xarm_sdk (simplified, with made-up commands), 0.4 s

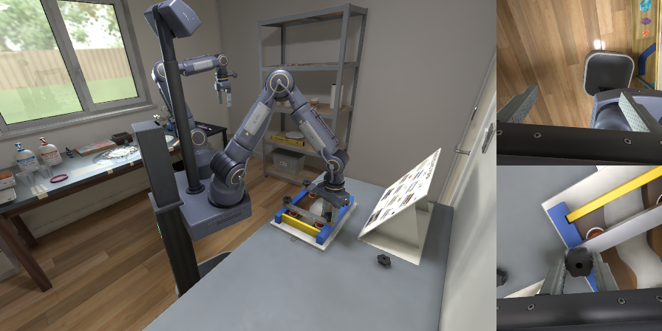R 335 -457 99, 0 0 -100, 9 100 0, 34. L 311 319 414, 0 0 -100, 0 -100 0, 110. Base. Camera -239 -884 653, 44 78 -44, 85 -52 -6
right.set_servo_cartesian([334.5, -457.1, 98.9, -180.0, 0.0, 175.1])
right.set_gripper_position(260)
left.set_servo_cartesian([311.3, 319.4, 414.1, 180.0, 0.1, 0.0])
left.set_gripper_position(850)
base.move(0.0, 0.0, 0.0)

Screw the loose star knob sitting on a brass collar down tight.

right.set_servo_cartesian([333.7, -457.9, 98.3, -180.0, -0.1, 173.4])
right.set_gripper_position(369)
left.set_servo_cartesian([310.9, 319.4, 414.1, 180.0, 0.0, 0.0])
base.move(0.1, 0.1, 0.0)
